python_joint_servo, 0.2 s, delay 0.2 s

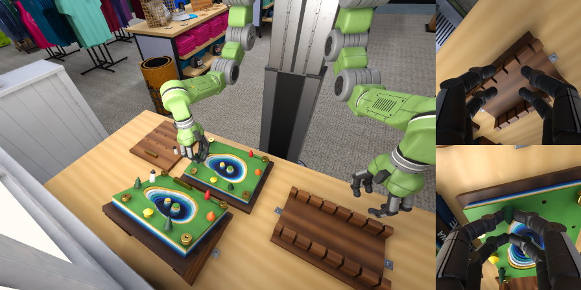R joints -3 -1 50 59 141 134 -35, 538 -130 75, 3 17 -98, -99 15 0, 8, tips 19 -11 145, 18 13 146, -18 5 143, -18 -5 143. L joints 26 -6 64 56 116 153 -42, 475 390 131, 0 -1 -100, 67 74 -1, 34, tips 18 25 147, 18 -25 147, -18 -24 146, -18 24 146. Torso joints 769. Base. Camera 873 235 622, -55 -44 -71, -54 83 -10
right.servo_j([-0.052, -0.014, 0.869, 1.031, 2.459, 2.332, -0.606])
right.gripper.move(0.008)
right.move_thumb(0.019, -0.011, 0.145)
right.move_index(0.018, 0.013, 0.146)
right.move_middle(-0.018, 0.005, 0.143)
right.move_ring(-0.018, -0.005, 0.143)
left.servo_j([0.458, -0.101, 1.116, 0.984, 2.028, 2.666, -0.740])
left.gripper.move(0.034)
left.move_thumb(0.018, 0.025, 0.147)
left.move_index(0.018, -0.025, 0.147)
left.move_middle(-0.018, -0.024, 0.146)
left.move_ring(-0.018, 0.024, 0.146)
torso.move(0.769)
base.move(0.000, 0.000, 0.000)

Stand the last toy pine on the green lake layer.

right.servo_j([-0.052, -0.014, 0.868, 1.031, 2.460, 2.332, -0.606])
right.gripper.move(0.011)
right.move_thumb(0.019, -0.012, 0.144)
right.move_index(0.018, 0.015, 0.146)
right.move_middle(-0.018, 0.007, 0.142)
right.move_ring(-0.018, -0.007, 0.143)
left.gripper.move(0.033)
left.move_thumb(0.019, 0.025, 0.146)
